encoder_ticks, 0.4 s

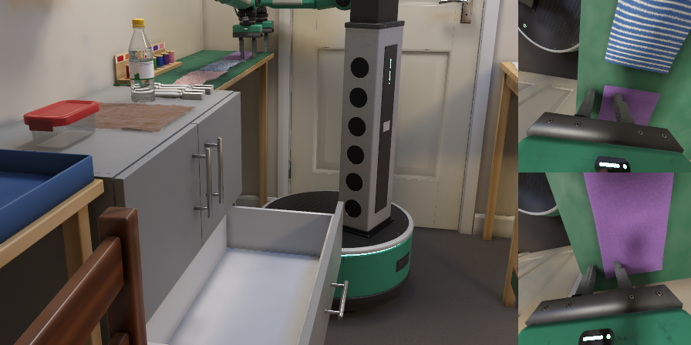R joints 17 19 -22 79 23 -89 82, 561 -275 815, 0 0 -100, 91 41 -1, 36. L joints 40 2 -80 70 41 -80 3, 478 -89 815, -1 0 -100, 91 42 -1, 36. Torso joints 847. Base. Camera -1031 1769 1127, 58 -75 -32, -79 -62 0
2246,2261,1799,2947,2310,1031,2982,36,2505,2069,1141,2848,2514,1133,2080,36,847,0,0,2048

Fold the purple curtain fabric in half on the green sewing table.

2248,2258,1797,2934,2306,1041,2980,30,2505,2066,1141,2836,2515,1140,2073,29,847,0,0,2048
